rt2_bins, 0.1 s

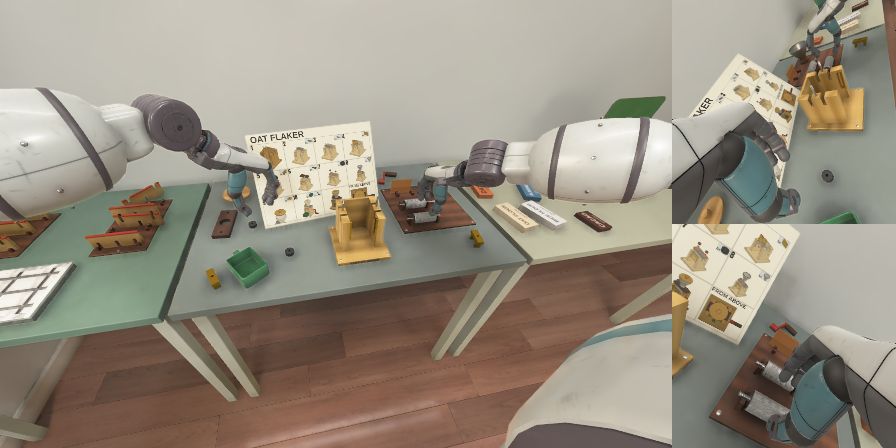R 615 -622 88, 10 -4 -99, 93 -35 11, 51, tips 22 24 153, 30 94 155, 6 97 154. L 741 -129 193, 0 1 -100, -33 95 1, 43, tips 22 -26 152, 30 -88 154, 6 -92 154. Base. Head -30 41. Camera 210 -43 566, 65 -38 -66, -51 -86 0

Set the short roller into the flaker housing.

0 129 128 123 127 127 128 130 128 128 128 128 128 128 128 128 128 128 128 128 128 128 128 151 128 128 128 128 128 128 128 128 128 128 128 128 128 128
